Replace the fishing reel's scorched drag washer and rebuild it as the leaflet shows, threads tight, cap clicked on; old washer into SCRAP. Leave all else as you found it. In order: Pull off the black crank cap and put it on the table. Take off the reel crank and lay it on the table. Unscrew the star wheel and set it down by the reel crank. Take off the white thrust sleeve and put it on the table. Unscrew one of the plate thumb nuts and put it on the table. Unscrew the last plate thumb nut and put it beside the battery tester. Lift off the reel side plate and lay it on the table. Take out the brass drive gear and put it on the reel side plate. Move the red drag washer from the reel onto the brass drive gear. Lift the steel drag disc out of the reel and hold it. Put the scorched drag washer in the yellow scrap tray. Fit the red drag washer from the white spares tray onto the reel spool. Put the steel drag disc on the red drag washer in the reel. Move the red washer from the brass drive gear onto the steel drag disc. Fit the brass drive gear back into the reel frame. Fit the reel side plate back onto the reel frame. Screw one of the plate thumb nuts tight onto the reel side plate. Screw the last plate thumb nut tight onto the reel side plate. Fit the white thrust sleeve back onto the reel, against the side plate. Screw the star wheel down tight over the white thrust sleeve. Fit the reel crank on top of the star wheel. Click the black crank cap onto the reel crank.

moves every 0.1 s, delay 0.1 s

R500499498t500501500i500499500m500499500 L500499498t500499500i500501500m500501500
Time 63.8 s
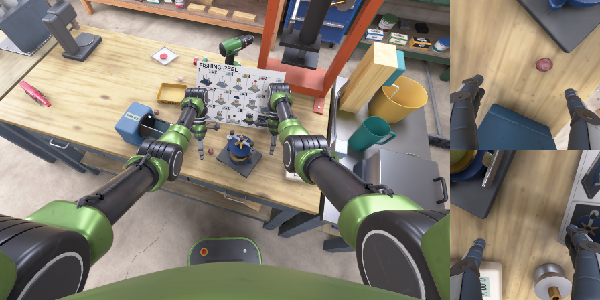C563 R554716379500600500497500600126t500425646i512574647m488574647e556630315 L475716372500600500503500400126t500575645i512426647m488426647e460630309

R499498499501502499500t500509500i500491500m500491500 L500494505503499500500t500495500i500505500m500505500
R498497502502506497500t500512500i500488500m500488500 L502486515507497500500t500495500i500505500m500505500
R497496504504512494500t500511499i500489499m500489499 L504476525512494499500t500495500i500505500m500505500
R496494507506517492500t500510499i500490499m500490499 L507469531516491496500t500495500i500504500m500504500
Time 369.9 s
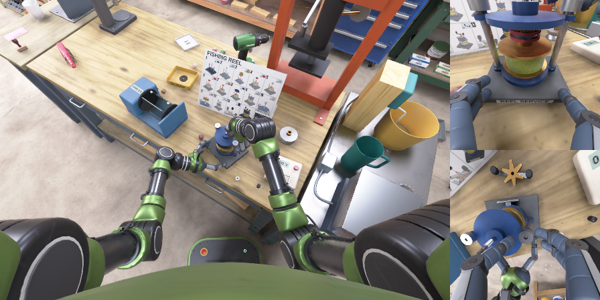C562 R512691360491599511564514424034t500476646i512524646m488530648e555656260 L491719360568545559562508422110t500564645i512437647m488437646e447655264

R501500501500494500500m500495499
R502500501500488500500
R502500501500484500500
R502500501500481500500
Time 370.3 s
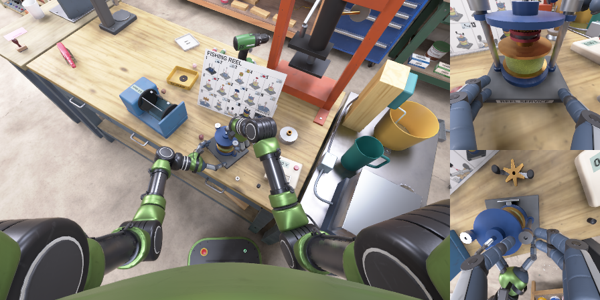C562 R512691360490599510569514429031t500476646i512524646m488524647e555656261 L491719360568545559562508422110t500564645i512437647m488437646e447655264

R502500501500481500500
R502500501500479500500
R502500501500469500500
R501500501500458500500
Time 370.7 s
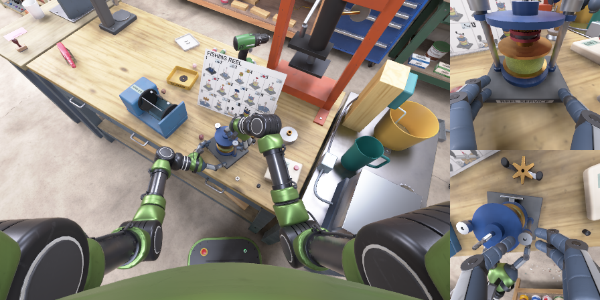C562 R513691360489599508581514443031t500476646i512524646m488524647e555656263 L491719360568545559562508422110t500564645i512437647m488437646e447655264

R500500502500449500500
R500500502500447500500
R500499501500460500500
R499499501500476501500
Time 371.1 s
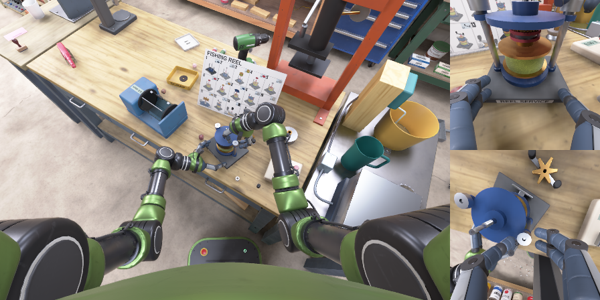C562 R513691360487599501599513493031t500476646i512524646m488524647e553653276 L491719360568545559562508422110t500564645i512437647m488437646e447655264

hold
hold
R500500500
hold
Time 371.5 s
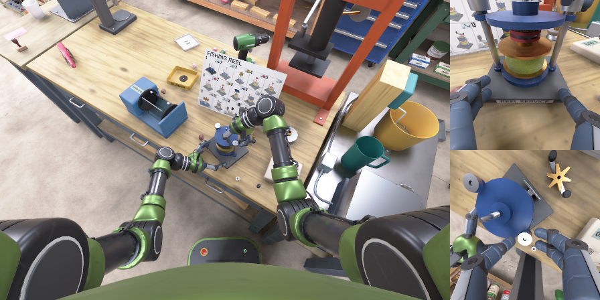C562 R513691360486599499599514508031t500476646i512524646m488524647e553652278 L491719360568545559562508422110t500564645i512437647m488438646e447655264

Rt500504500i500496500m500495500
R500501500t500505500i500495500m500494500
R500501499t500505500
Rt500505500i500495500m500494500
Rt500503500i500495500m500494500
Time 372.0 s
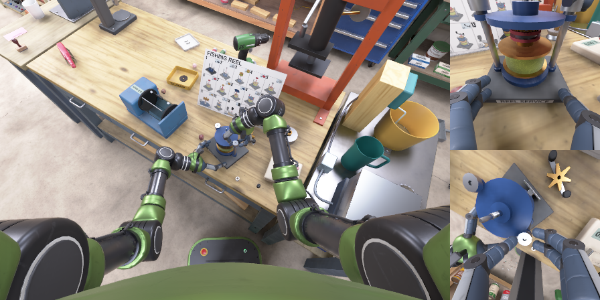C562 R513691360486599499599514507022t500480646i512519646m488518647e553652278 L491719360568545559562508422110t500564645i512437647m488438646e447655264

Rt500500499i500495500m500494500
Rt500499500i500495500m500494500
Ri500500499m500494500
Rt500513495i500492497m500491496
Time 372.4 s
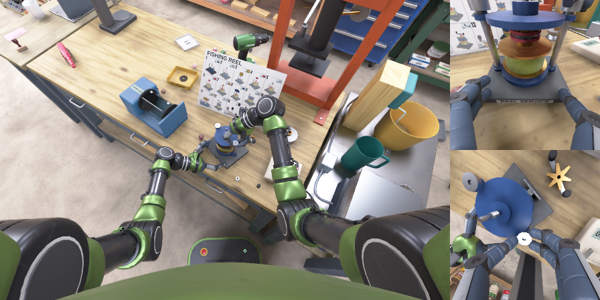C562 R513691360486599499599514507017t500480646i512515647m488512648e553653278 L491719360568545559562508422110t500564645i512437647m488437646e446655264

R499501500500502499500t500526488i500483492m500483491
R499501500500506499500t500527487i500481492m500482490
R499501500500515500500t500520491i500483493m500483492
R500501500500525500500
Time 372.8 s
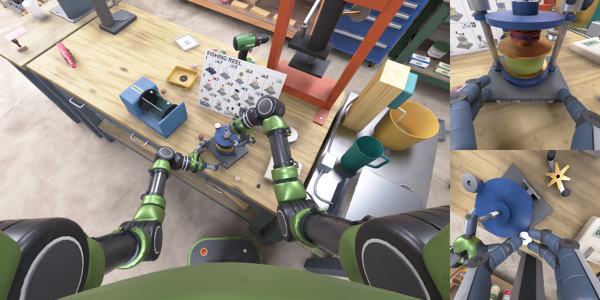C562 R513691360486599500599514502007t500488643i512513646m488510646e553653277 L491719360568545559562508422110t500564645i512437647m488437646e447655264

R500501500500533500500t500518491i500482492m500483491
R500501501500537500500t500519491m500484492
R500501502500539499500t500520490i500482492
R500502502500540500500t500521489i500482491m500485492
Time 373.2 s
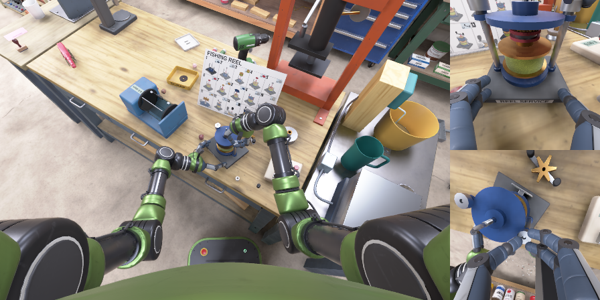C562 R513691360487599504594514467006t500487643i512512646m488508645e554655269 L491719360568545559562508422109t500563645i512437647m488437646e447655264

R499502502500541500500
R499502501501541500500t500522489i500481491m500482491
R499503501501541500500t500523488m500480490
R499503501501538500500t500524487i500481490
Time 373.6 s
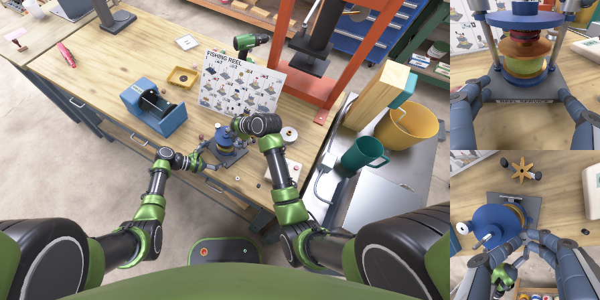C562 R513691360489599509576514436006t500487643i512511645m488511646e554656264 L491719360568545559562508422109t500563645i512437647m488437646e447655264

R498503501500529500500
Rt500525486i500481490m500477489
Rt500526485i500482490m500476488
hold
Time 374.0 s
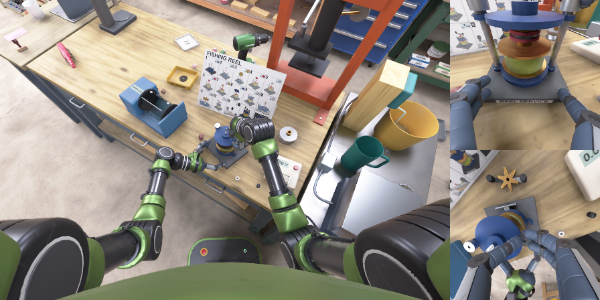C562 R513691360493599512554514417006t500487643i512507644m488512646e554656260 L491719360568545558562508422109t500563645i512437647m488437646e446655264

hold
hold
R497503500500498500500t500525485i500484491
R497503500500495500500t500517491i500491495m500484493
R497503500500493500500t500502499i500505500m500499498
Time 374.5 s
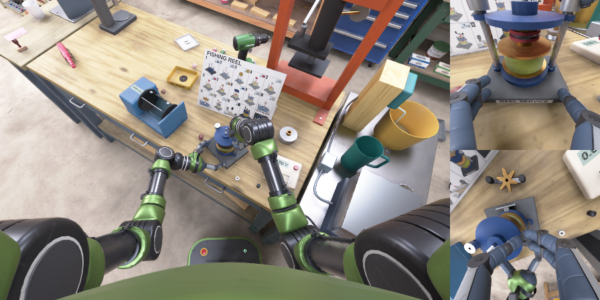C562 R513691360493599512554514417006t500487643i512507644m488512646e554656260 L491719360568545558562508422109t500563645i512437647m488437646e446655264

R497503500500492500500t500490503i500515503m500510501
R498502500500492500500t500487503i500517503m500512501
R498502499500492500500t500485503i500517503m500512501
Rt500489502i500507501m500505501
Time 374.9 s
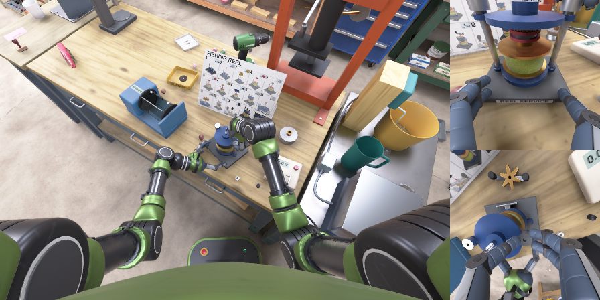C562 R513691360492599511561514422026t500478645i512521646m488521646e555656260 L491719360568545559562508422110t500563645i512437647m488437646e446655264

Rt500498500i500501500
Rt500502500m500499500
hold
hold
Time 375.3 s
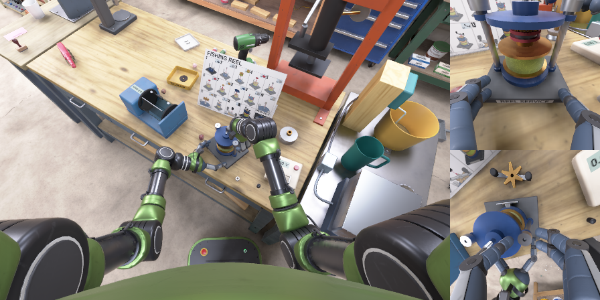C562 R513691360491599511564514424033t500474646i512524647m488524647e555656260 L491719360568545559562508422110t500564645i512437647m488437646e447655264

hold
R500489501
R500480500500499500500
R501478495499495500500
R501484488499489499500
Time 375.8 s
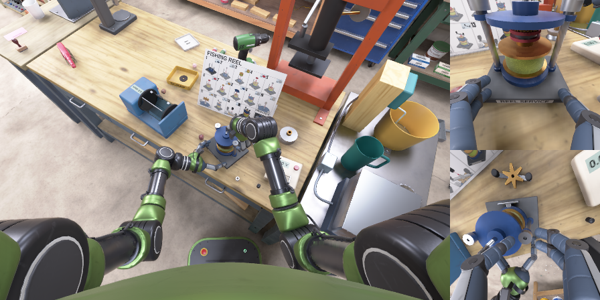C562 R513688360491599511564514425032t500475646i512524646m488524646e555656261 L491719360568545559562508422110t500564645i512437647m488437646e447655264

R502496480499483498500
R502507475499478497500
R503515472499476497500
R503520471498474497500
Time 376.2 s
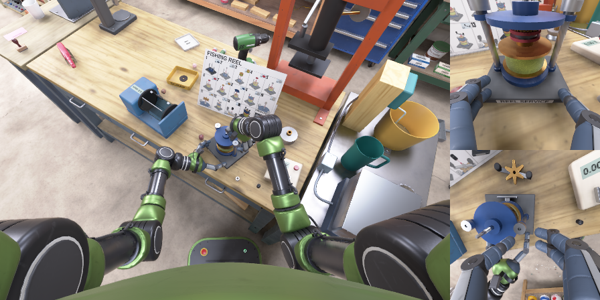C562 R514686354492599509577512437032t500475646i512524646m488524646e556656258 L491719360568545559562508422110t500564645i512437647m488437646e447655264

R502521471498474497500
R502523471498474496500
R502523472499474496500
R502525473499473497500
